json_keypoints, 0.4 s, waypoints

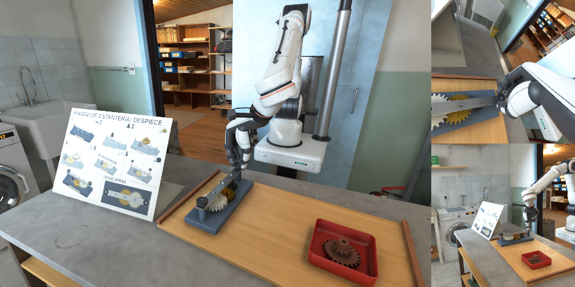R 496 -50 963, 0 1 -100, -60 -80 -1, 17, tips 17 47 176, 34 84 177, 8 87 177, -14 59 80, -31 59 73. Base. Camera 1104 209 1306, -80 -46 -38, -49 87 -2
{"arm": {"points": [496.5, -50.8, 1083.4, 507.3, -34.9, 963.5, 485.0, -64.6, 963.3], "thumb": [17.4, 47.0, 175.7], "index": [34.3, 84.4, 176.8], "middle": [8.3, 86.7, 177.5], "ring": [-14.0, 59.0, 80.3], "little": [-30.8, 59.2, 72.5]}, "base": [0.0, 0.0, 0.000]}

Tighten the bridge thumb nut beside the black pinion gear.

{"arm": {"points": [496.1, -51.7, 1086.5, 508.1, -33.8, 966.6, 483.2, -66.9, 966.4], "thumb": [16.9, 44.4, 175.1], "index": [34.7, 87.1, 176.5], "middle": [7.9, 89.4, 177.1], "ring": [-14.1, 58.5, 81.7], "little": [-30.7, 59.0, 73.9]}, "base": [-0.1, 0.3, 0.001]}
